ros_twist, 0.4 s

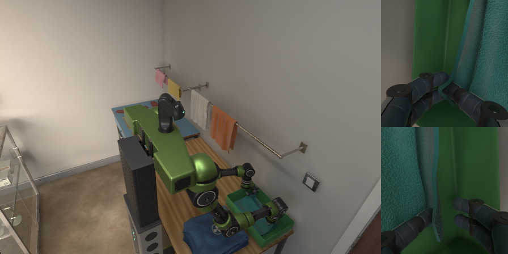R 670 -248 64, 58 17 -80, 81 -2 59, 21, tips 0 -19 145, 12 19 146, -12 19 147. L 681 -38 97, 57 -18 -80, -81 2 -59, 0, tips 0 5 145, 12 -4 147, -12 -4 147. Base. Camera -287 -760 1349, 43 73 -54, 87 -49 3

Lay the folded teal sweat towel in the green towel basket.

right_twist: {linear: {x: -0.015, y: 0.001, z: -0.010}, angular: {x: 0.00, y: 0.00, z: 0.00}}
right_gripper: {position: 0.007}
right_thumb: {thumb_x: 0.000, thumb_y: 0.010, thumb_z: 0.000}
right_index: {index_x: 0.000, index_y: -0.013, index_z: 0.000}
right_middle: {middle_x: 0.000, middle_y: -0.013, middle_z: 0.000}
left_twist: {linear: {x: 0.000, y: 0.000, z: 0.000}, angular: {x: 0.00, y: 0.00, z: 0.00}}
left_gripper: {position: 0.000}
left_thumb: {thumb_x: 0.000, thumb_y: 0.000, thumb_z: 0.000}
left_index: {index_x: 0.000, index_y: 0.000, index_z: 0.000}
left_middle: {middle_x: 0.000, middle_y: 0.000, middle_z: 0.000}
cmd_vel: {linear: {x: 0.000, y: 0.000}, angular: {z: 0.000}}
